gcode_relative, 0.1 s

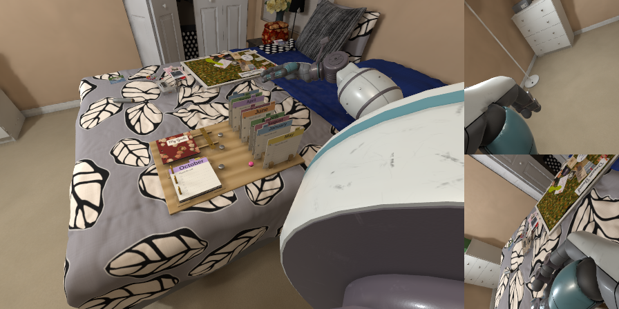R 484 -838 932, 68 71 -16, 63 -69 -37, 10, tips 21 43 154, 33 73 154, 9 73 155. L 788 338 1074, 0 0 -100, -100 0 0, 119, tips 22 14 152, 30 -130 154, 6 -130 154. Base. Head -60 45. Camera 202 -71 1297, 35 -61 -71, -87 -50 0

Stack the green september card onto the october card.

T1 G91 G1 X-0.6 Y-12.6 Z-14.9 A-1.4 B-3.6 C1.1 S9.8
